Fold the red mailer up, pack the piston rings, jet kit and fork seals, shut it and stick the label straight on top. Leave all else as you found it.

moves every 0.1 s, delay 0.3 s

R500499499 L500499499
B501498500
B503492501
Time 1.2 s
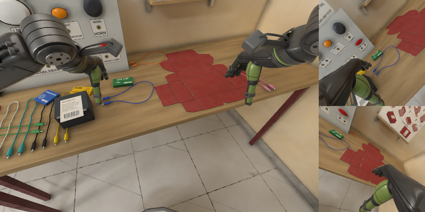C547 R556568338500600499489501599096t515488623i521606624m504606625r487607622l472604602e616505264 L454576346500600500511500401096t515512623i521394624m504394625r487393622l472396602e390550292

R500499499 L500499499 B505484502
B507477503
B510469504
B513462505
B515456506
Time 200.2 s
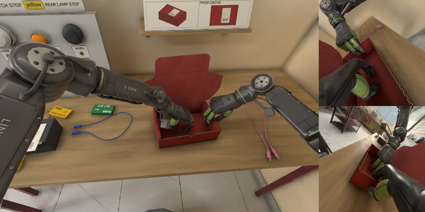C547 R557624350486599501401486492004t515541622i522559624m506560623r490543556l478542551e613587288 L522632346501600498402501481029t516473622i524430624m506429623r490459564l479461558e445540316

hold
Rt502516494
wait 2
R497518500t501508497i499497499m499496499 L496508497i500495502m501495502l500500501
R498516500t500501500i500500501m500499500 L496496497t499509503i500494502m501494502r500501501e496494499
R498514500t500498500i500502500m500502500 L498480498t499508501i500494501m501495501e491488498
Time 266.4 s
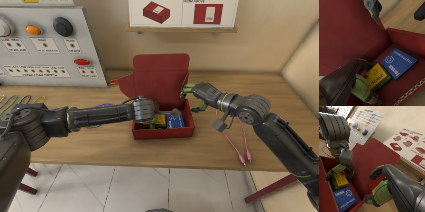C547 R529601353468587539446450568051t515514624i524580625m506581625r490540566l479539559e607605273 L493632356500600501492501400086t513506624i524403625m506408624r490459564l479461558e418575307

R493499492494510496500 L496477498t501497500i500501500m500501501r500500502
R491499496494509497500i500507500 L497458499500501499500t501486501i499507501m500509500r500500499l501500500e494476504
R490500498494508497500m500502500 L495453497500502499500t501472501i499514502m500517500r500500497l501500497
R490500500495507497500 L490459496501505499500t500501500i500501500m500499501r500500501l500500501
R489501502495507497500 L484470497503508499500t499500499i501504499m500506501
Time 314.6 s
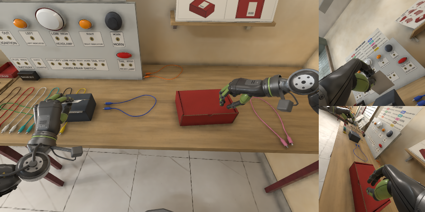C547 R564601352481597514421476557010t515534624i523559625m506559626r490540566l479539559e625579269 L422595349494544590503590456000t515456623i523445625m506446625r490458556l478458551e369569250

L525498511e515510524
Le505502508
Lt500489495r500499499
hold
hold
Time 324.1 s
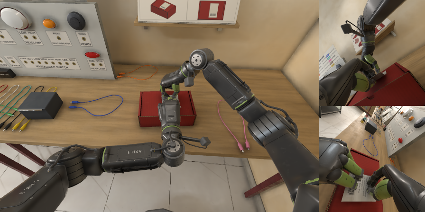C547 R513615376503600500406503535005t514535624i523554625m506556625r490540566l478539560e578587315 L512612359497564577502577436000t514457624i524446624m505446625r490457556l478458551e437603296

L499498501t500497499i500502500m500502499
Rt501501500 L499497501t500501500i500499500m500499500
Ri502511503 L499497501t500503500i500496500m500497500
Rm500506504 L500497501t500505500i500494500m500495500
Ri502512503 L500497501t500516500i500487500m500488500r500501504l500501504
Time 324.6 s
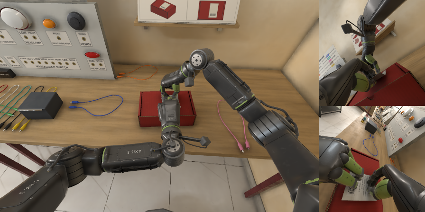C547 R513615376503600500406503535005t515537624i523556625m507557625r490540566l478539560e578587315 L512612359497564577502577436000t514458624i524446625m505446625r490457556l478458551e437603296

L500497501t500517500i500491501l500501503
L500496501t500516499m501493500r500502507l501502506
Ri502513504 L500496499t500512499i500497501m501496501r500501503l500500503
L500495496498501499500t500516498i500492500m501492500r500500502l500500503
L501494494495501499500t500514499r500500502l500500502
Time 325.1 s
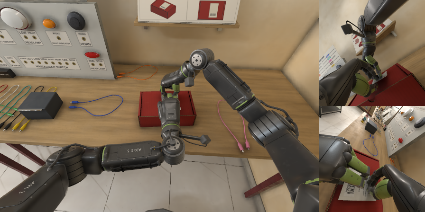C547 R513615375503600500406503535005t515536624i523556625m506557625r490540566l478539560e578587314 L512611360497564577502577436024t515473624i524434625m505434625r490458559l478459554e437603296

Rt501501500i503515503m500507504 L501493492493501499500t499513499m500495500
Rm500508504 L500492492492500500500t499501501r500500502
R502519499i503516503 L499494496491500500500t500493501r500500502l500500501
L500494499490500500500t500502501i500489500m500489500
Rt500499500i503515504 L500493500488500500500t500509501i500485500m500485500e505493506
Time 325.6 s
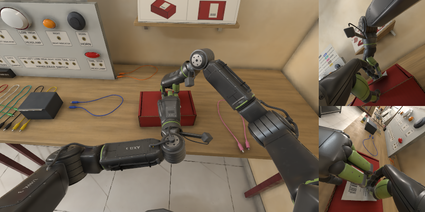C547 R513614376503600500406503535004t516537624i523555625m506557625r490540566l478539560e578587315 L512608358498570572502572430049t515490623i524426625m506426625r490459564l478460558e437602297

L499492501487500500500l501501501e506491507
Rt500498500i504515504 L499493502485500500500t500505500e507492507
Rm501508504 L499493502484500499500e509492507
Ri504516503 L499492502484500499500
Rt499500500 L499493502485500500500
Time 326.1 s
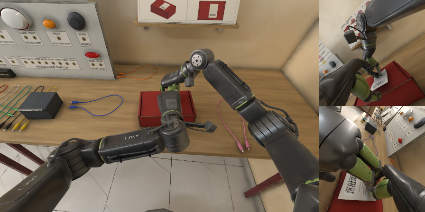C547 R513615376503600500406502535005t516537624i523556625m506557625r490540566l478539560e578587315 L512605356498583555502555417068t515495625i524412625m506411625r490459565l479461559e439600299

Ri504517503 L499496502491500500500
L499498501
hold
hold
Ri503517504
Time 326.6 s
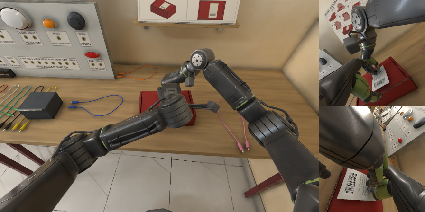C547 R513614376503600501406502535006t515536624i524556625m506557625r490540566l478539560e578587315 L512602355499594534502534406069t515495624i524411625m506411625r490459566l479461560e444596302

Rm500508505
Ri503518504 L499501502
L498502503
R501520499 L498502503
hold
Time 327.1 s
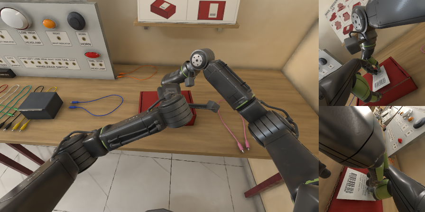C547 R513614376503600501406502535006t515536624i524557625m506557625r490540566l478539560e578587315 L512602355499594535502535406070t515495624i524411625m506411625r490459566l479461560e444596302

Ri504518503
hold
hold
Rm501509504
R501519499497499497500
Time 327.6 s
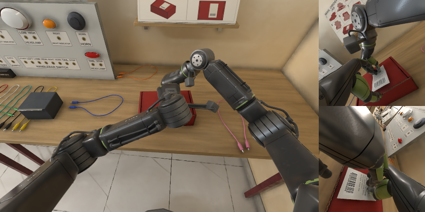C547 R513614376503600501406502535006t515536624i524557625m506557626r490540566l478539560e578587315 L512602355499594535502535406070t515495624i524411625m506411625r490459566l479461560e444596302

R501518499497498497500
R501518498497497498500
hold
R500518498498499497500
Ri503515503
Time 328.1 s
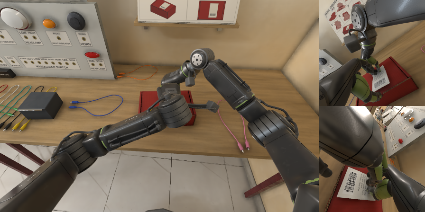C547 R513614376503600500406502533007t515536624i524559626m506558626r490540566l478539560e578587315 L512602355499594535502535406070t515495624i524411625m506411625r490459566l479461560e444596302

hold
hold
Ri503514503
Rm500508503
R500517498
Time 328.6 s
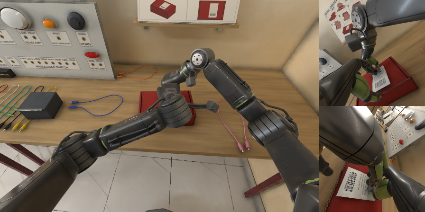C547 R513614376503600501405502532007t515536624i524559626m506558626r490540566l478539560e577586315 L512602355499594535502535406070t515495624i524411625m506411625r490459566l479461560e444596302

Ri503513503
hold
hold
R500510498t500498500i503515503m500509503
R502501498497501497500t501500500i503513503m501507503
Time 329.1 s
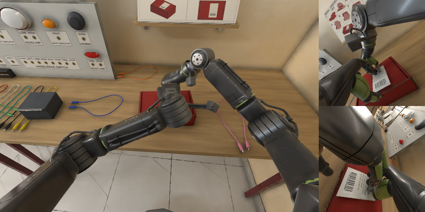C547 R513614376503600500405502532008t515536624i524559626m506558626r490540566l478539560e577586315 L512603355499594535502535406070t515495624i524411625m506411625r490459566l479461560e444596302

R509490497497505498500t500501500i503511502
R518481495499509499500t500495500i502514500m500510501 L498499501499500500500
R532479491501511501500t500486500i498507498m500511498 L499500504497500500500
R543484488502513504500t500487500i497501497m499506497 L500501508494500500500
R549489489503513506500i498497498m500501498 L500502511491500500500e501487508
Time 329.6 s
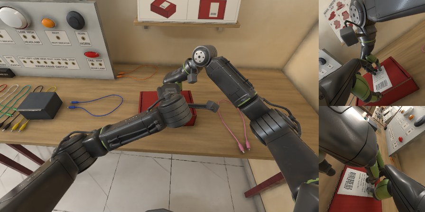C547 R517611374504600497407505536017t515536624i527570628m507565628r490540566l478539560e579585313 L512603355499594534502534406070t515495624i524411625m506411625r490459566l479461560e444596300

R549490490503512506500 L499503514490501499500e498481511
R548491490504511506500 L498503516490501499500e498479512
R547492490504509507500t500494500i500504500m500505500 L497503516490500500500e500479511
R548492490505505507500t500482500i500516500m500517500 L498503515490500500500e502479510
R548492491506502508500t500472500i500527500m500528500 L499504514490501499500e502480509
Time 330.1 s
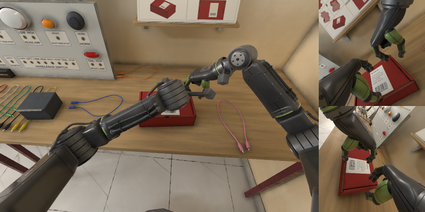C547 R540604369496600503418495557035t515522624i524572626m507572626r490540566l478539560e599586302 L511605361500598520502520402070t515495624i524411625m506411625r490459566l479461560e444591304

R545494492505501508500t500472498i499524499m500528499 L498507511492500499500e501482508
R539495493505501506500i499514499 L498510509494500500500e501485506
R522496496503500503500i500508498 L498515505497500500500e499491503
R506499498 L499517501e497496501
L498512500
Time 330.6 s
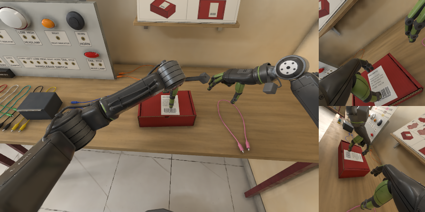C547 R566600365482598513424478561093t515493624i524600625m507602626r490540566l478539560e616584282 L511608368500600502502502400070t515495624i524411625m506411625r490459566l479461560e444580309

R498499499500500500500i500501500
hold
L499500498499500500500
hold
L499500499
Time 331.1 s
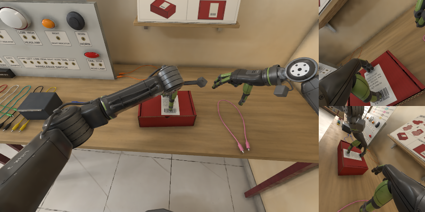C547 R569600365480597515424475561096t515488623i524606624m507606625r490540566l478539560e619583278 L511614369500600501502501400069t515495624i524411625m506411625r490459566l479461560e443578310

R499499499
hold
L499503499
L499506499
L499508498
L499510498m500499501
L499511498
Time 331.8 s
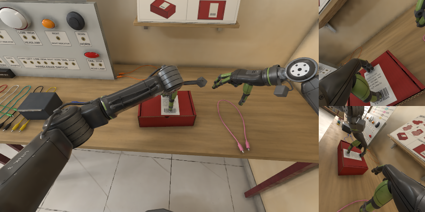C547 R569600365480597515424475561096t515488623i524606624m507606625r490540566l478539560e619583278 L511614370500600501502501400069t515495624i524411625m506412625r490459566l479461560e443578310

L498512498m500499502
L498512498
L498513498m501498502
hold
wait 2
L499499500497500500500t500502500i500497500m501495502
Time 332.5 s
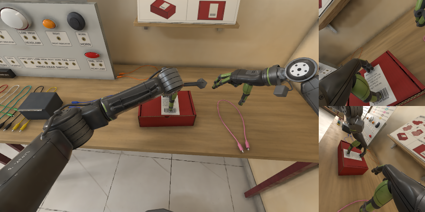C547 R569600365480597515424475561096t515488623i524606624m507606625r490540566l478539560e619583279 L511615370500600503502503400069t515496624i524411625m506412624r490459566l479461560e443579310

L498496498t500500501i500499501m501497503
L497484498496501500500i500500501m500497502
L493471496497503500500t500506500i500495500m500493500
L481472494500507499500t500516498i500488499m499484498
L467484494502512498500m500486498
L459492495504515497500i500493499m500492499
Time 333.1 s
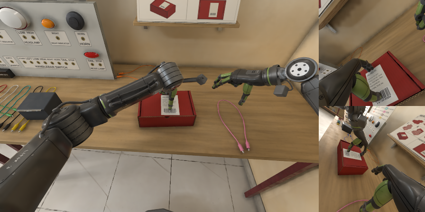C547 R569600365480597515424475561096t515488623i524606624m507606625r490540566l478539560e619583278 L510610369500600499501499400072t515496625i524410626m507408627r490459566l479461560e443577309

L457496495505516497500i500495499e447505485
L457497495505516497500e448504481
L458496495504516497500e452501479
L458496494504516497500e455502476
L457496494505516497500e458501473
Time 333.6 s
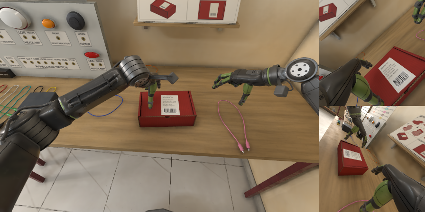C547 R569600364481597515424475561096t515488623i524606624m507606625r490540566l478539560e620583278 L492604367504600505476506403096t515512623i524395624m507393625r490459566l479461560e422577306

L457497495505516497500
L457497496505516497500
L456498495504516498500
L456497495504516498500
L457497495505516497500
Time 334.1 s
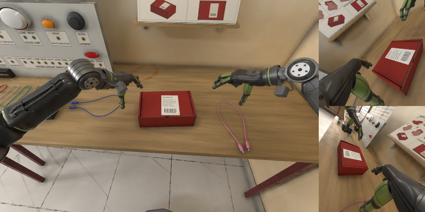C547 R570600365480597515424475561096t515488623i524606624m507606625r490540566l478539560e620583278 L469602365512599512449516416096t515512623i524394624m507393625r490459566l479461560e397578292

L460497496505515497500
L475497497503510499500
hold
L500500499
hold
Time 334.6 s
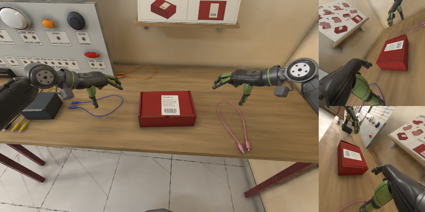C547 R570600365480597515424475561096t515488623i524606624m507606625r490540566l478539560e620583278 L447601363520597516429526435096t515512623i524394624m507393625r490459566l479461560e384576278

hold
hold
hold
hold
hold
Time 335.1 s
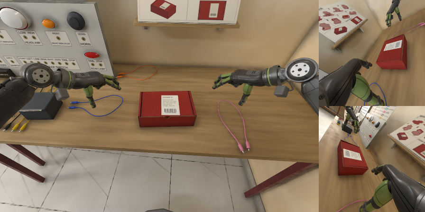C547 R570600365480597515424475561096t515488623i524606624m507606625r490540566l478539560e620583278 L447601363520597515427525436096t515512623i524394624m507393625r490459566l479461560e383576278

hold
hold
hold
hold
hold
